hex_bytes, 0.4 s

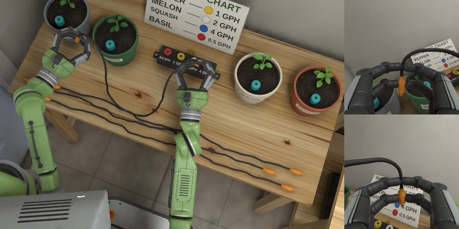R 72 1194 536, 10 -23 97, 96 -22 -15, 0, tips 19 -8 129, 18 7 131, -18 13 129, -18 -12 129. L -268 1180 611, 52 2 86, 80 34 -49, 0, tips 18 8 130, 18 -7 131, -18 -11 129, -18 13 129. Base. Camera 2226, 0 96 29, 100 0 0

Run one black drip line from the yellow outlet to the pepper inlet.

6E16829A86F76EF9CDFFF80080080080080080080080080080080080086B8D58DD7C88EE62DFFF800800800800800800800800800800800800800800800
